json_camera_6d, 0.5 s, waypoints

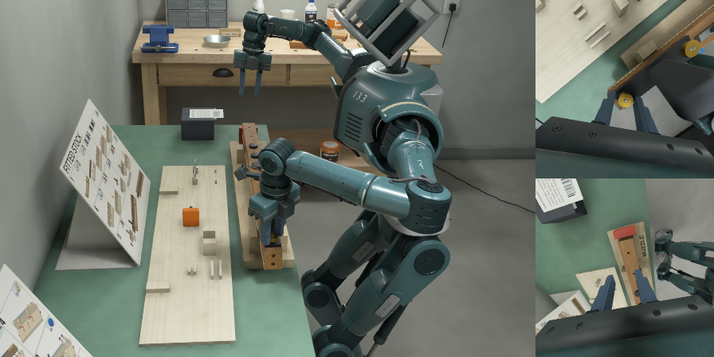R -57 -266 1901, -11 92 37, 99 7 12, 35. L 10 123 1365, -4 80 60, 71 -40 58, 32. Base. Camera 1733, 3 -88 -47
{"right": {"position": [-0.057, -0.266, 1.901], "rotation": [-0.086, -0.384, 0.919, 0.990, 0.067, 0.120], "gripper": 0.035}, "left": {"position": [0.010, 0.123, 1.365], "rotation": [-0.707, -0.451, 0.545, 0.706, -0.402, 0.583], "gripper": 0.032}, "base": [0.000, 0.000, 0.000]}

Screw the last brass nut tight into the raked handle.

{"right": {"position": [-0.057, -0.266, 1.901], "rotation": [-0.086, -0.384, 0.919, 0.990, 0.067, 0.120], "gripper": 0.035}, "left": {"position": [0.010, 0.123, 1.365], "rotation": [-0.706, -0.452, 0.546, 0.707, -0.400, 0.583], "gripper": 0.018}, "base": [0.000, 0.000, 0.000]}
